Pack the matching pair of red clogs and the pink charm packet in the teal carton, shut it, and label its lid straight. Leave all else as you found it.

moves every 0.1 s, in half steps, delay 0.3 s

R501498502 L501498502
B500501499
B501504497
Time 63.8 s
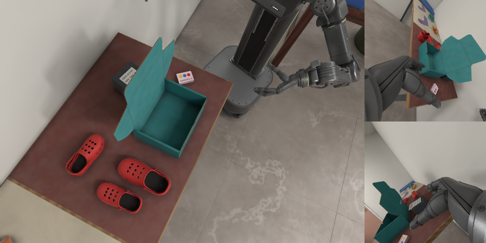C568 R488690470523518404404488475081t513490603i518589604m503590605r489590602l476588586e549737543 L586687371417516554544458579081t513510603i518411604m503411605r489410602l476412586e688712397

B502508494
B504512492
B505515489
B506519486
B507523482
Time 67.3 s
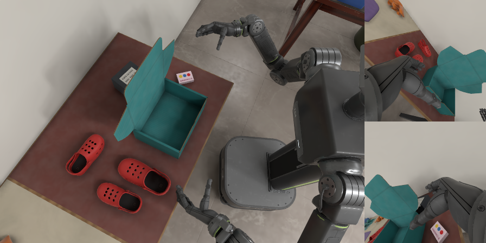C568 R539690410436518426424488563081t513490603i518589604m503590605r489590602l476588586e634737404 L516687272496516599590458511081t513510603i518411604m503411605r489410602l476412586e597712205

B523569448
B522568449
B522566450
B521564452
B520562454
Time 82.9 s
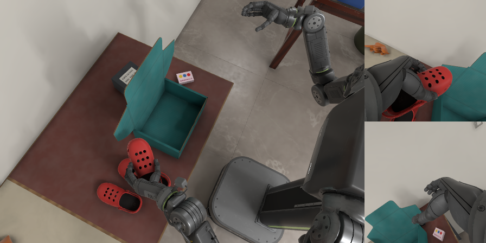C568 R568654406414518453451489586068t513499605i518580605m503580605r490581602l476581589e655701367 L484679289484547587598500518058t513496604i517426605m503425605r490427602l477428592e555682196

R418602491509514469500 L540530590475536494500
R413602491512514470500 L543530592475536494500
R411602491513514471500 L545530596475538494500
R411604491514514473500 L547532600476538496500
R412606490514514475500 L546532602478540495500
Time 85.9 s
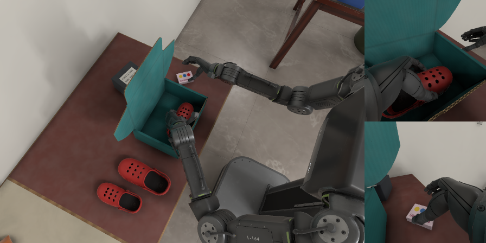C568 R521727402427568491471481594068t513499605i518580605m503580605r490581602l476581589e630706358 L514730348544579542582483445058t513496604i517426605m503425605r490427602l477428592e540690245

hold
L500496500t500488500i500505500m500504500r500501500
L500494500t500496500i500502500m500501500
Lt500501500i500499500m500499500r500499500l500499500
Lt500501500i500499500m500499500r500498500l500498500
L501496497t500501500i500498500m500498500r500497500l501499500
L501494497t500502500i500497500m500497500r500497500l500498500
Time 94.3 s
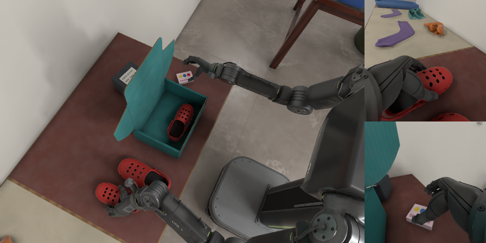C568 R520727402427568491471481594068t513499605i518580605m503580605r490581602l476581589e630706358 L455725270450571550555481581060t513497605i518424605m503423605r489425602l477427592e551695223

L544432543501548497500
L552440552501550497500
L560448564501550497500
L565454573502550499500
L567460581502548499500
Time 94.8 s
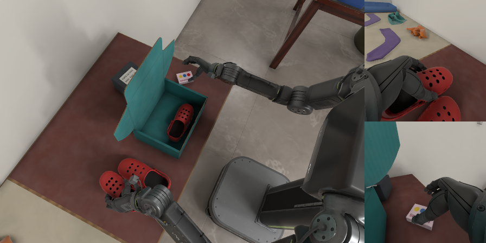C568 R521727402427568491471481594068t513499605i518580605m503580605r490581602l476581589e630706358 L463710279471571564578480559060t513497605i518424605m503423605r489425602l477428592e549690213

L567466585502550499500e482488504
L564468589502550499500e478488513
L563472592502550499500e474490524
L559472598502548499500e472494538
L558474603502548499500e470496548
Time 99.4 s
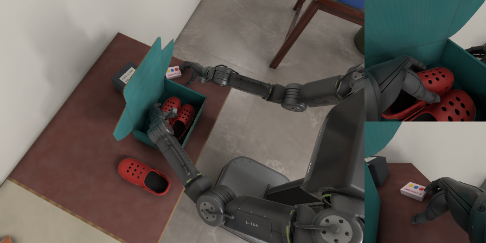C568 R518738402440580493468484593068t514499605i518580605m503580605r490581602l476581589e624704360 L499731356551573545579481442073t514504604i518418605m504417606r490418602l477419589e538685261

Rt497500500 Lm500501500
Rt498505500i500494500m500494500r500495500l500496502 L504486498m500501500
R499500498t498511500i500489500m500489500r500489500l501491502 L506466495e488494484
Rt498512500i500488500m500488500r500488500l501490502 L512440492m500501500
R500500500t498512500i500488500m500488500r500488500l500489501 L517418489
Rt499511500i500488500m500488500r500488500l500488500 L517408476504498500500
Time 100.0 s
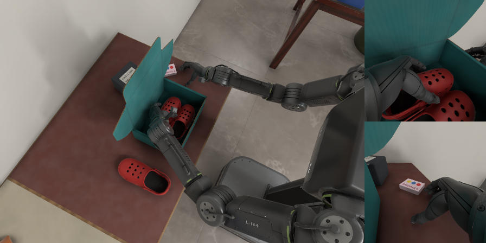C568 R518738402440580492468485593061t514501605i518575605m503575605r490576602l477577591e624704361 L499729356551573545579481442073t513504604i518418605m503417605r490418602l477420590e538685260

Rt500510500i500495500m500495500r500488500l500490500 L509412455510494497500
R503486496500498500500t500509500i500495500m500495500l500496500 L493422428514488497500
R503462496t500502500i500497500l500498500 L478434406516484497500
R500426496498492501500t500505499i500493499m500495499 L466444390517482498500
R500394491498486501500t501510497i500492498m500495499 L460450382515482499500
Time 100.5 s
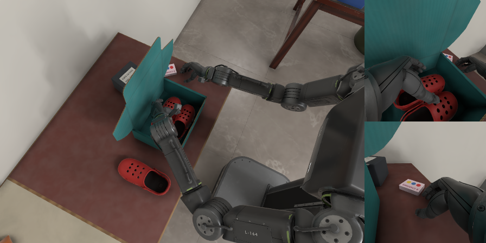C568 R518737402441580493467484593029t513519605i518560605m503560605r490561602l477562592e624704361 L500710348548571552582484445073t513504604i518418605m503418605r490418602l477420590e535685248

R497378477499480503500t500502500i500501500m500499500e509480549 L457454381514482502500
R495376458499478503500i500503501e504480545 L454456380513482503500
R490388434497474504500 L451458382513480503500
R484408410497472504500m500501500 L447458383512480501500
R479430390498468501500t500499500m500501500 L439456390512480501500
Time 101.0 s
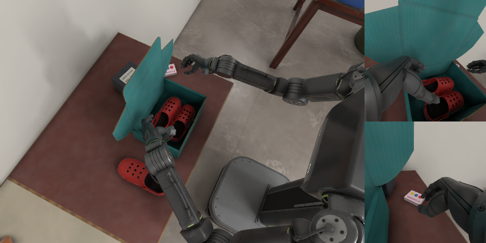C568 R517718399441579487459484590021t513523604i518557605m503557605r490559602l477561592e626701368 L492700326541565564588490454073t513504604i518418605m503418605r490418602l477420590e537685226

R477452376500466500500 L434452397511482504500
R474468370500466500500 L423448415511482504500
R471478369500468500500 L411446437511482504500
R469490370500468500500 L402442473511484504500
R470506372502470499500e465502470 L398444510511488504500
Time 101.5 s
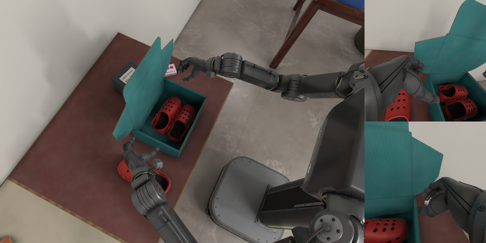C568 R513703376445579474440484579025t513521604i518558606m503558605r490559602l477561592e622701368 L479691303530560574594495466073t513504604i518418605m503418605r490418602l477420590e539680211

R472522384502472499500e472502474 L413454541511494504500
R479534403502476499500e480496492 L442470560510498502500
R487534433500482500500e488492508 L472484556508500503500
R496522464 L492492538
hold
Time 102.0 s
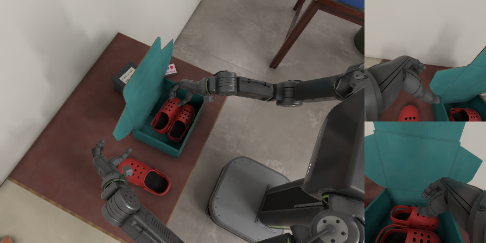C568 R506706348452580463424484563025t513521604i518558606m503558605r490559602l477561592e616701362 L458680306523554581596499473073t513504604i518418605m503418605r490418602l477420590e531676221

hold
L504498503500500500500
hold
R504500507t500497500i500503500m500502500r500502500l500502500 Lt500497500i500503500m500503500r500503500l500503501
R504504536500506500500t500492500i500508500m500508500r500508500l500508500 Lt500491500i500509500m500508500r500508500l500509502
R508506570501514502500t500487500i500513500m500513500r500512500l500513500 L504498500t500488500i500512500m500512500r500512500l500513502
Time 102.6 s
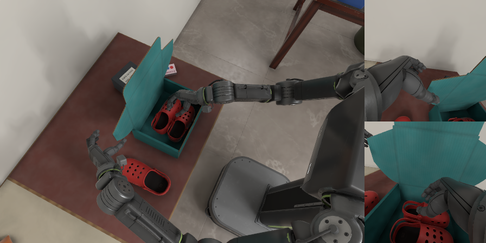C568 R506708345453580462422484561025t513521604i518558606m503558605r490559602l477561592e615701363 L457680309523553582596500473073t513504604i518418605m503418605r490418602l477420590e530676225

R518500600499522503500t500483500i500517500m500517500r500514500l500513499 Lt499488500i500512500m500512500r500512500l499512500
R529492617496526504500t500484500i500515500m500515500r500515500l500511498 Lt499488500i500512500m500512500r500512500
R543482624494528505500 Lt500489500i500511500m500511500r500511500l499501499
R550478625491528504500e546492540 Lt500491500i500505500m500505500r500505500l500502500
R553486626491530504500l500502499e547492537 Lt500497500i500504500m500505500r500505500
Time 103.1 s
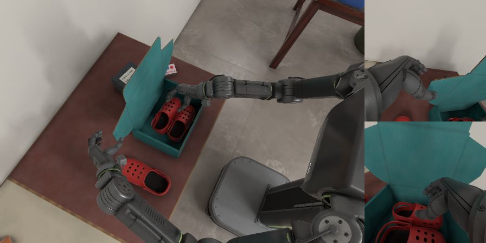C568 R507709357450579465428484567054t513506605i518573606m503573605r490572602l477574591e619700367 L457680309523553582596500473048t513491605i518431605m503430605r490430602l477435592e530676225

R548498626491530504500e542492531 Li500501500m500501500
R532518625492532506500e529496517 Lt500497499i500504499m500503499r500502500
R511532622495532509500 Lt500498500i500501500m500501500
R480542617499530512500 Lt500497500i500502500m500501500
R452546606502528513500 Lt501494499i500503500m500502500
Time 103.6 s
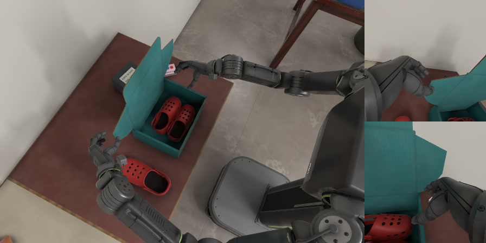C568 R516707387440575473446487583069t512498605i518580606m503580605r490580602l477580590e629699374 L458680309523553582596500473030t513483604i518440605m503440605r490440602l477438592e530676225

R432558589504526512500 Lt500501500i500499500m501500500
R425570570504524509500 Lt500502500m500499500
R436578543505520506500 Lm500499500
R453574519504516503500
R474552502
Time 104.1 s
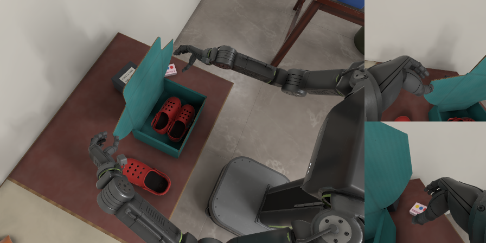C568 R507717409429569486465483592069t512498605i518580606m503580605r490580602l477580589e618698371 L457680309523553582596500473026t513480604i518441605m504441605r490440602l477438592e530676225

hold
hold
R501500497
hold
hold
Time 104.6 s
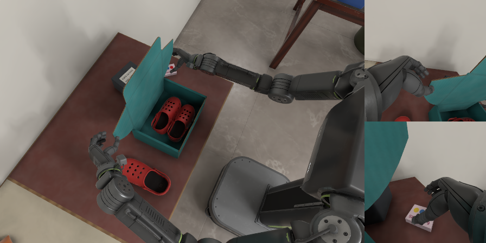C568 R500728412428569491471482594069t512498605i518580606m503580605r490580602l477580589e609697365 L457680309523553582596500473028t513481604i518440605m503440605r490440602l477438592e530676225

hold
R496504497501500488500
R489512496503500479500
R485522496504500471500
R487534497503498474500
R493544499503498483500
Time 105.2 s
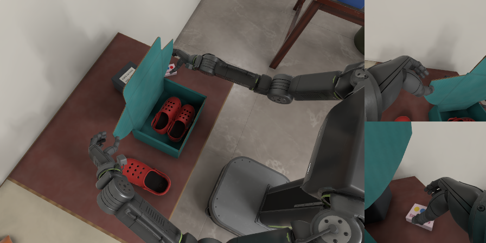C568 R500729412431572492471482594069t512498605i518580606m503580605r490580602l477580589e607696365 L458680309523553582596500473028t513481604i518440605m503440605r490440602l477438592e530676225

R499550498
R501536497501500497500
R504520498
hold
hold
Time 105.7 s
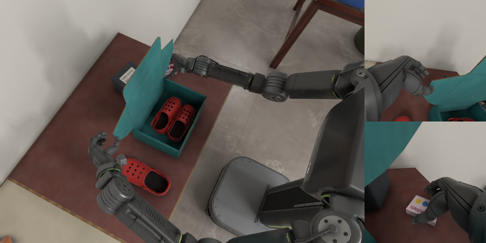C568 R498738411440580493468484593069t513498605i518580606m503580605r490580602l477580589e601693365 L457680309523553582596500473028t513481604i518440605m503440605r490440602l477438592e530676225

hold
R502502499t498502500i500499500m500497500r500498500l500493502
R502500499t499508500i500493500m500492500r500492500l500485502
Rt499512500i500490500m500488500r500489500l500482502
R503502501i500490500m500488500r500489500
Rt498511500i500490500m500488500r500489500l500495500
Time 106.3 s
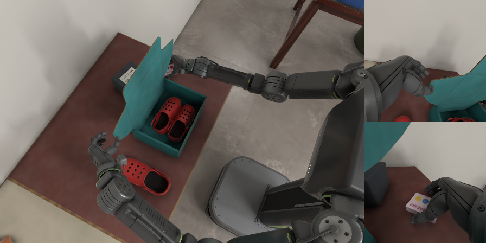C568 R498738411441580493468485593067t514499605i518579606m503579605r490579602l477576591e601693365 L458680309523553582596500473028t513481604i518440605m503440605r490440602l477438592e530676225

R503496501t499510500i500490500m500489500r499488500l500498500
R504474498t499500500i500501500m500500499r499493500l500503500e508498512
R506444499500496500500t500505500i500501500m500499499r499497500e520500523
R520410495500490500500t500511499i500501499m500497498r500502500e547506541
R541394484498482501500t501514498i500496499e568508551
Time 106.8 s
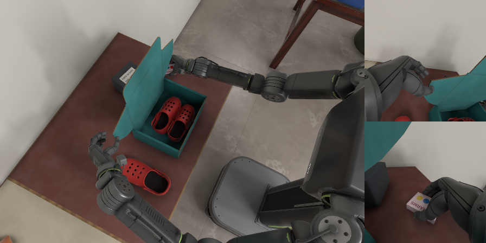C568 R498738411441580493468484593045t513508605i518565606m503566606r490565603l477561592e601693365 L457680309523553582596500473028t513481604i518440605m503440605r490440602l477438592e530676225

R568398466496476500500
R586412449493474499500t500513498i500494499m501490498l500497500
R584426425493472499500t499512499r500499499
R566430407494470501500
R535434389496470502500i499496500r500498499
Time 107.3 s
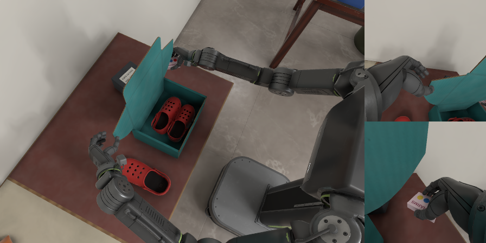C568 R505720408442580487460485590043t514512604i518566605m503568605r489566603l477565592e616695374 L457680309523553582596500473028t513481604i518440605m503440605r490440602l477438592e530676225

R505438379499470503500
R481446376502472504500
R467452374502472504500e461502484
R461464370502472504500e454500478
R460476368502472504500
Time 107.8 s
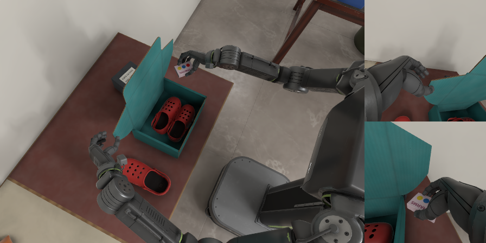C568 R515706387445579474442487581043t514510605i517565605m503567605r489565602l477562592e624697374 L458680309523553582596500473028t513481604i518440605m503440605r490440602l477438592e530676225

R467500369503472501500
R475520372502474499500
R488536390502478499500
R496542415501484497500
R502530450
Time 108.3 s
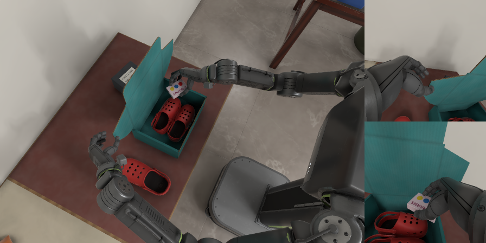C568 R507701360450579465428484567043t514510605i517565605m503567605r489565602l477562592e616699368 L457680309523553582596500473028t513481604i518440605m503440605r490440602l477438592e530676225

R504516476
Rt498513498i500497500m500492499
hold
hold
hold
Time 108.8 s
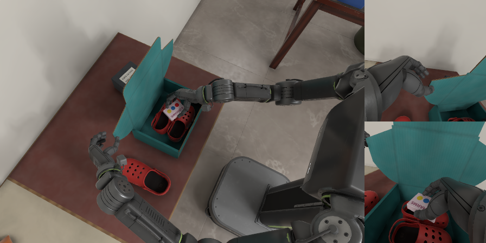C568 R506708345454580462422485561043t514510605i517565605m503567605r489565602l477562592e615701362 L457680309523553582596500473028t513481604i518440605m503440605r490440602l477438592e530676225

R505504511495494507500
R510512520488488512500
R515526531485484519500
R517534534483482520500
R515546531486486518500
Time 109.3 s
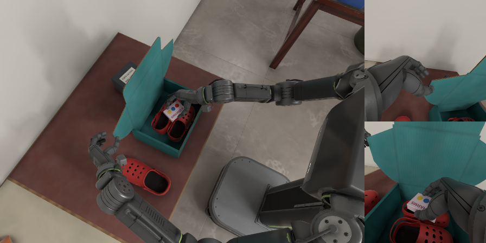C568 R506708346454579460421484560043t513511605i517564606m503567606r489565602l477562592e617701364 L457680309523553582596500473028t513481604i518440605m503440605r490440602l477438592e530676225

R511554522488490512500
R506552513
R504542504497498504500
R504526500
hold
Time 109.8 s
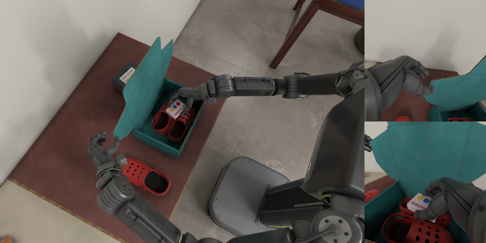C568 R508717351450569447417481553043t513510605i517564606m503567606r489565602l477562592e624700371 L457680309523553582596500473028t513481604i518440605m503440605r490440602l477438592e530676225

hold
hold
hold
R500496500t499507500i500499500m501496499
Rt500499500i500501500m500499500r500499500
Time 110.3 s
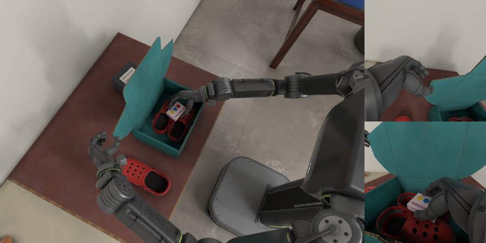C568 R508722351450568446417480552043t513510605i517564606m503567606r489565602l477562592e625700370 L457680309523553582596500473028t513481604i518440605m503440605r490440602l477438592e530676225

R502494499m500501500r500501500l500501500
Rt500499500i500502500m500502500r500502500l500502500
Rt500499500i500503500m500503500r500503500l500503500
R503494501t500498500i500504500m500503500r500504500l500504500
R503480501t500495500i500508500m500506500r500508500l500511500
R503464501t500496500m500504500l500511499
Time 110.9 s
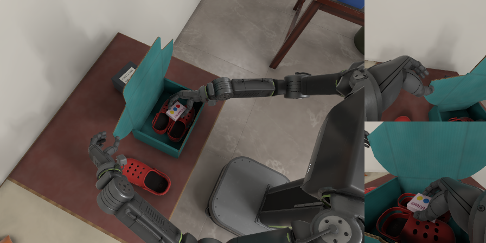C568 R508721351450568446417480552048t513508605i517567606m503570606r489567602l477564592e625700370 L457680309523553582596500473028t513481604i518440605m503440605r490440602l477438592e530676225

R502448499t499498500
R502438499e490490516
R502438499
R501446502l500501500
R503464501
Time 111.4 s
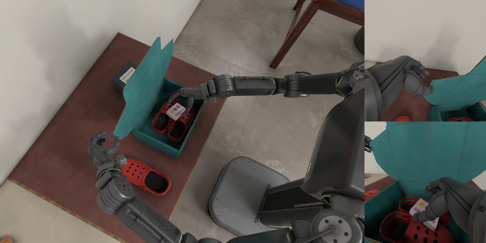C568 R508714351450568446417480553057t513504605i517574606m503574606r489574602l477575591e624699371 L457680309523553582596500473028t513481604i518440605m503440605r490440602l477438592e530676225

hold
Rm501500499
hold
Rl501499501
hold
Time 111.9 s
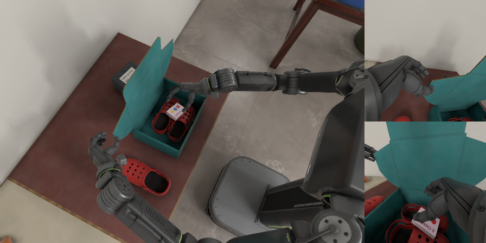C568 R508707351450568446417480553057t512504605i517574606m503574605r489574602l477576591e623698373 L457680309523553582596500473028t513481604i518440605m503440605r490440602l477438592e530676225

R502480499504502503500t500505500i500495500m500494500r500494500l500492501
R502448499511502508500t500510500i500490500m500489500r500488500l500488500
R502414499519504515500t500511500i500489500m500488500
R502390499527506518500t500509500i500496500m500495500r500495500
R501376502530508521500t500503500i500496500m500497500r500497500l499502499
R500370504530508521500t500499500m499500500l499500500
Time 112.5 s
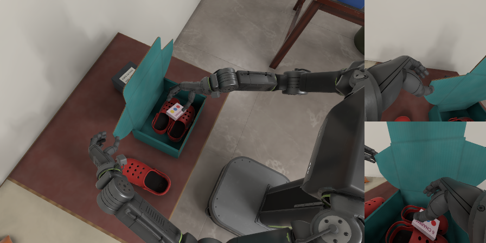C568 R508700352447568450419475552041t512512605i517566606m504565605r489565602l478564593e622698373 L457680309523553582596500473028t513481604i518440605m503440605r490440602l477438592e530676225

R496368506530508521500t500504499i500495499m500498500e454474516
R491368509532508520500t500502500i500499500m500499500l500499500
R484370512533508517500t500505499i500498499
R476374514535508516500t500499500i500501500
R461380517534508515500t500499500
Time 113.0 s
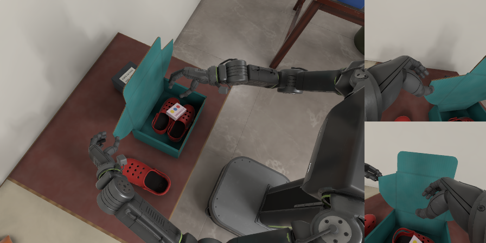C568 R507673353434569469427452548031t513517604i517561605m503562605r489562602l476564592e615694375 L457680309523553582596500473028t513481604i518440605m503440605r490440602l477438592e530676225

R444390521533506513500
R428404526530506512500
R415422531529506508500
R418448529525506506500
R435482523521506501500
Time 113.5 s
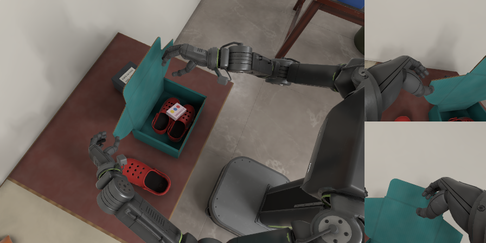C568 R497649358426567489435434538032t512517604i517561605m503562605r489562602l477564592e598683378 L457680309523553582596500473028t513481604i518440605m503440605r490440602l477438592e530676225

R461504515515504499500
hold
R496504504
hold
hold
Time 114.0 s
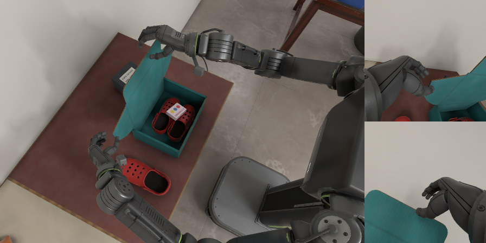C568 R484644362425567501437429531032t512517604i517561605m503562605r489562602l477564592e589675377 L457680309523553582596500473028t513481604i518440605m503440605r490440602l477438592e530676225

hold
R504524500t500503500i500498500m500498500r500498500l500497500e510510502 L512502519t500498500i500502500m500503500r500503500l500502500
R504546500t500505500i500496500m500495500r500496500l500495500e518522500 L522504536t500495500i500504500m500505500r500505500l500505500
R504560500r500496500l500495500e522530496 L527508547i500504500r500505500
R503556501t500504500i500496500m500495500r500496500l500495500e521528492 L524510544t500496500i500504500m500505500r500505500l500505500
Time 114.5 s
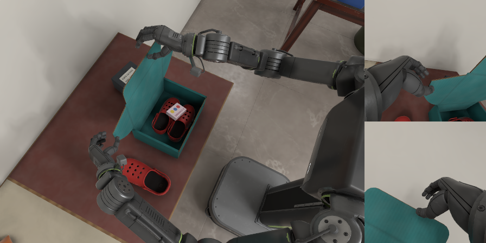C568 R483645362425567502437429530031t512517604i517561605m503561605r489562602l477564592e590675377 L458680310523553582596500473028t513481604i518440605m503441605r490440602l477438592e530676225

R503538501t500504500i500496500m500495500r500496500l500495500 L517508530t500496500i500504500m500505500r500505500l500505500
Rt500504500i500496500m500495500r500496500l500495500 Li500504500m500505500r500505500l500505500
Rt500504500i500496500m500495500r500496500l500495500 Lt500497500i500505500m500505500r500505500l500505500
Rt500504500i500496500m500495500r500496500l500495500 Lt500496500i500505500m500505500r500505500l500505500
Rt500504500i500496500m500495500r500496500l500495500 Lt500496500i500505500m500505500r500505500l500505500
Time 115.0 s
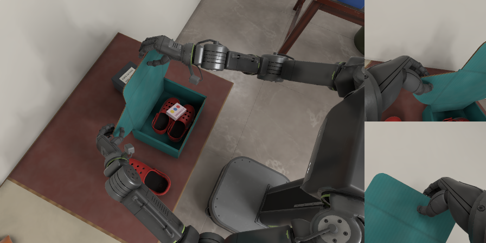C568 R484655363425567502437429530016t513525604i517554605m504553605r489555602l477555592e593680376 L461682317523553582596500473014t513474604i518447605m503449605r490449602l477447592e530678228

Rt500502500i500496500m500495500r500496500l500498500 Lt500496500i500505500m500505500r500505500l500506500
Rt500499500i500501500m500495500r500496500l500501500 Lt500496500i500505500m500505500r500505500l500506500
Ri500501500m500495500r500496500 Lt500496500i500505500m500504500
Rt500502500i500499500m500499500r500495500l500499500 Lt500498499i500502499m500500499r500501499l501501500
Rt500508498i500495499m500500499r500495500l500499500 Lt501492497i500503498m500501498r500502499l501502499
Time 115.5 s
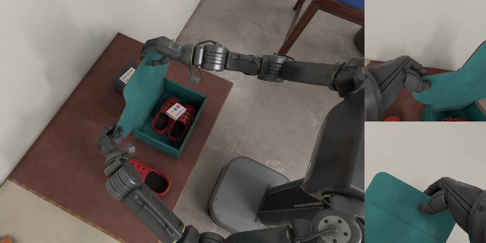C568 R484655362426567502437429530011t513526605i517552605m504546605r489549602l476552592e594680376 L461682317523553582596500473003t513471605i518454606m503456606r489455603l476454592e530678228

Rt501514496i500492498m500500499 Lt501486495i500504497m500502498r500503499
R504500500501500502500t501517494i500491497m500498498l501498500 Lt501485495i499505498m500503499r500502499
R513500496505500511500t501514495 Lt501486495r501503499
R522502491510500520500i499492497l501497499 L504498500m501504498
R531506487514500529500m500498499r500499500 L506498499i500505498
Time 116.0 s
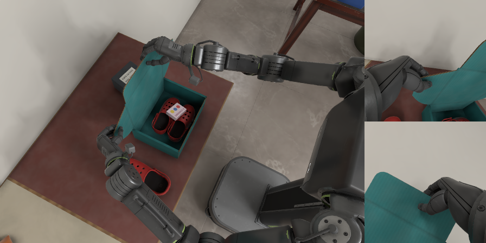C568 R484655363426567502437429530005t513530604i518550605m504544604r489543602l476552592e594680376 L461682317523553582596500473000t513469604i518457604m503457605r489456603l476455592e530678228

R537510484515500535500
R538514481517500534500i500493498l500499500 L505498497i500504498m500503499
R538518481516500532500 L505498497
R538526481515500531500 L505498497i500503499
R540532482513500531500 L505496497i500502499r500504498
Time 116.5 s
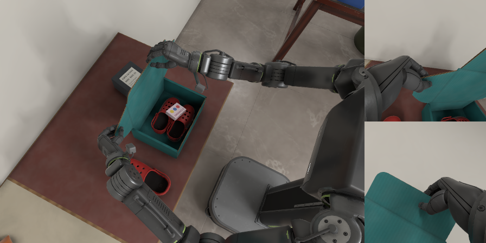C568 R489656360415551507451416523003t513531603i517549605m503544604r489543602l477550591e601689372 L462682317523553582596500473000t513469604i517458604m504457605r490456603l476455592e531678228

R537536484512500530500t500509497i500491497m500497499 L505496497497500499500l502502499
R531536487511500523500 L505496497
R521528492508500516500m501495498r501497499l500499500 Lt503485494
Li500501500l502502499
Rt498504499m501494497r501495498
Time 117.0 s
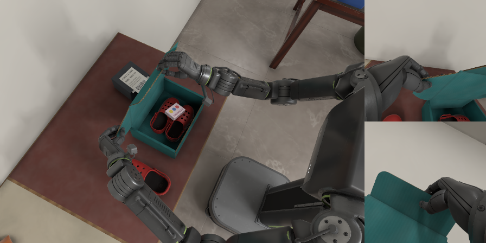C568 R496660356406532510470406514000t514535602i518549605m503545605r489544602l477549591e612701359 L463682317523554581596500472000t512470604i517459603m504457605r489455603l476454592e531678227

Ri499493498
Lt503485495l501501499
Lr501505497
Re498496514
Re499488538 Ll501500500
Re501478564 Lt504485495m500503498
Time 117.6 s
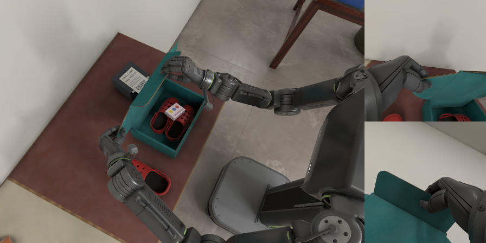C568 R498662356405528511474404512000t514536602i518548605m504545605r489544603l477549591e613703354 L463682317523554581596500472000t512470604i517459604m504457605r489455603l477454591e531678227

R501504502e498468581
Rt498503499m500493496r501495497e496458591
R503508501500502500500t499501499i500497499m500497498r501497499e499466570
R506516499501502502500t501500500i500501500m500501500r500501500e503486530
R509528496503504505500t500499500l500501500e512508492
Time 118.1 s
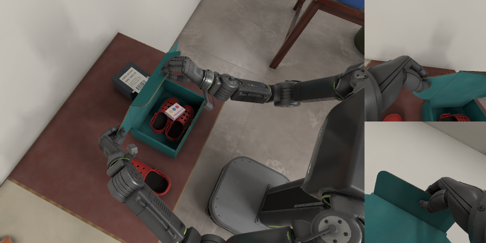C568 R497662356405528511473404512000t514536602i518548605m504545605r489544603l477549591e613698367 L463682317523554581596500472000t512470604i517459604m504457605r489455603l477453592e531678227

R512538492504504507500t500498500i500501500m500501500r500501500l500502500
R510544493502504508500t500497500i500501499m500501499r500501499l500503500 L502498499
R509550496503504510500t500496500i500502499m500502499r500502499l500503500e516518474
R507552496504504509500t499489502i500509500m500510499r501510498l500510500e511508490
R504554498504502509500t499488502i499510500m500511499r501509498l500511500 Lt505485494
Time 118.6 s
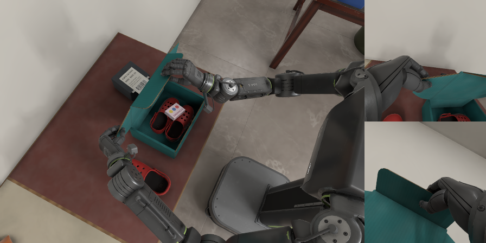C568 R499666355404525514477403511003t514534602i518551605m504549606r489548604l477550592e616699368 L463682317523554581596500472000t512470605i517459604m504457605r489454603l477452592e531678227

R500550500504502507500t499489502i499510500m500509499r501508498l500510500
R496546502504500507500m500504499r502505498l501507499 Lm500504498
R501520502500500500500m500500499r502501498 Ll500501500
R507480496494500492500i500499500m500497499r501497498e506514475 Lt504486495
R518442491491500487500t500499500i500497500m500495499r500496499l499498500e511524454
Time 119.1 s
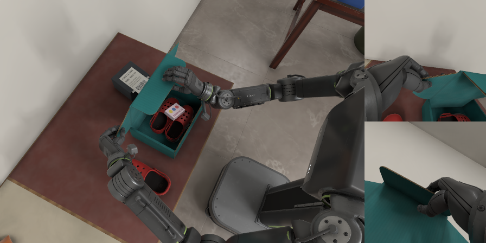C568 R499676355403517517484402508032t513521605i517565605m504566605r489566602l477564592e617699368 L463682317523554581596500472000t512469604i517458604m503456605r489454603l477453592e531678227

R531416485491500487500i500496500m500493500l499496501e509516469 Ll500502500
R539414483492500488500i500496500m500493500r500496500e504502498
R539428483489500492500i500496500r500496501e499490521
R536444496482498491500i500498500m499496500e498486532
R535456512471498487500i500498500m499497500r499498501e499480538 Ll501502500
